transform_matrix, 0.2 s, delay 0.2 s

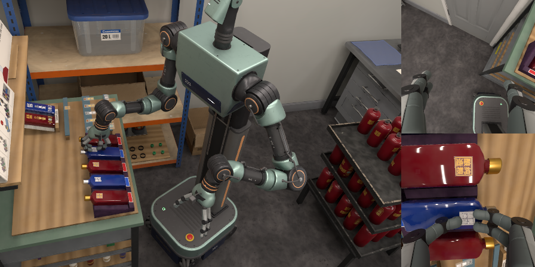R 471 -263 89, 25 -12 -96, 87 -41 28, 17, tips 0 -18 130, 12 16 131, -12 16 130. L 421 310 212, 43 0 -90, 0 -100 0, 126, tips 0 75 145, 12 -74 147, -12 -74 147. Base. Camera 961 738 1331, -54 -45 -71, -73 67 13
right matrix: 0.428 0.869 0.247 0.471 0.904 -0.410 -0.125 -0.263 -0.007 0.276 -0.961 0.089; gripper: 0.017; thumb: 0.000 -0.018 0.130; index: 0.012 0.016 0.131; middle: -0.012 0.016 0.130
left matrix: 0.901 0.003 0.433 0.421 0.003 -1.000 -0.001 0.310 0.433 0.002 -0.901 0.212; gripper: 0.126; thumb: 0.000 0.075 0.145; index: 0.012 -0.074 0.147; middle: -0.012 -0.074 0.147
base: 0.000 0.000 0.000

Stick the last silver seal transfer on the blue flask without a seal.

right matrix: 0.428 0.869 0.248 0.472 0.904 -0.410 -0.125 -0.264 -0.007 0.278 -0.961 0.086; gripper: 0.014; thumb: 0.000 -0.017 0.128; index: 0.012 0.015 0.130; middle: -0.012 0.015 0.130
left matrix: 0.902 0.003 0.433 0.421 0.003 -1.000 -0.001 0.311 0.433 0.002 -0.902 0.212
